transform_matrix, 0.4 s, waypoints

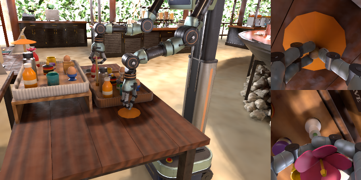R 577 -221 911, 10 -2 -99, 87 -49 10, 0, tips 0 -9 129, 12 3 130, -12 3 130. L 502 233 800, 0 0 -100, -86 -52 0, 5, tips 0 12 145, 12 -9 147, -12 -11 146. Base. Camera 817 1112 1259, -34 -86 -37, -93 36 3
right matrix: 0.487 0.868 0.101 0.577 0.873 -0.487 -0.021 -0.221 0.031 0.098 -0.995 0.911; gripper: 0.000; thumb: 0.000 -0.009 0.129; index: 0.012 0.003 0.130; middle: -0.012 0.003 0.130
left matrix: 0.517 -0.856 -0.001 0.502 -0.856 -0.517 -0.002 0.233 0.001 0.002 -1.000 0.800; gripper: 0.005; thumb: 0.000 0.012 0.145; index: 0.012 -0.009 0.147; middle: -0.012 -0.011 0.146
base: 0.000 0.000 0.000

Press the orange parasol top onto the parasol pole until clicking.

right matrix: 0.487 0.867 0.102 0.577 0.873 -0.488 -0.021 -0.221 0.031 0.099 -0.995 0.900; thumb: 0.000 -0.008 0.129; index: 0.012 0.002 0.130
left matrix: 0.517 -0.856 -0.001 0.502 -0.856 -0.517 -0.002 0.233 0.001 0.002 -1.000 0.801; gripper: 0.000; thumb: 0.000 0.004 0.142; index: 0.012 -0.002 0.144; middle: -0.012 -0.005 0.144
